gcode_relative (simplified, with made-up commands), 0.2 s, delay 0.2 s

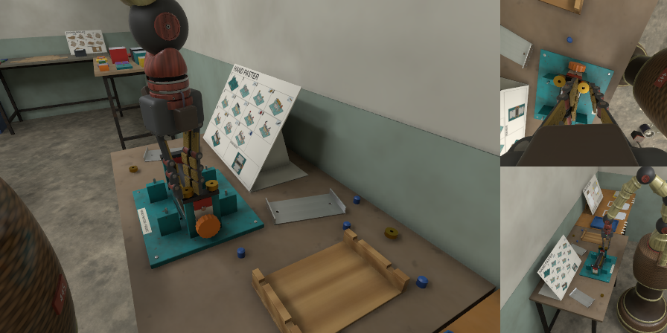R 428 91 141, -1 1 -100, -91 -41 0, 23. Base. Camera 388 -385 433, 30 82 -49, 93 -36 -3

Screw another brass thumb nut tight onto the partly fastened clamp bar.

G91 G1 X0.2 Y0.4 Z-0.1 A-0.3 B-0.1 C-23.6 S13.0
